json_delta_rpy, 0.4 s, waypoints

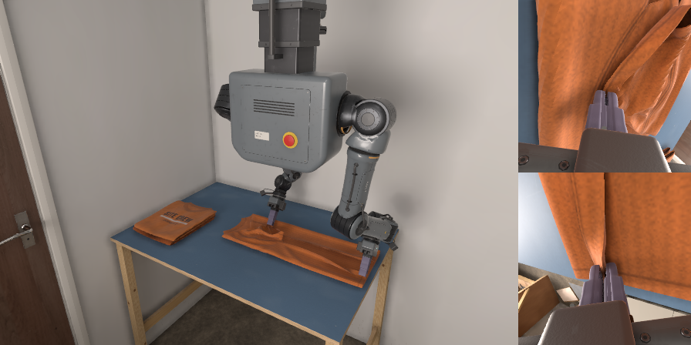R 225 -222 23, -57 0 -82, 82 1 -57, 6. L 360 282 30, -57 0 -82, -82 0 57, 2. Base. Camera -931 -501 892, 78 51 -37, 54 -84 -1

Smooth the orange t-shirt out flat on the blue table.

{"right": {"rotation": {"roll": 0.0, "pitch": 0.1, "yaw": 0.0}, "grip": 0.08}, "left": {"position": {"x": 2.8, "y": -0.6, "z": 0.0}, "rotation": {"roll": 0.1, "pitch": 0.0, "yaw": 0.0}, "grip": 0.00}, "base": {"forward": 0.4, "left": 0.0, "turn_left": 0.0}}
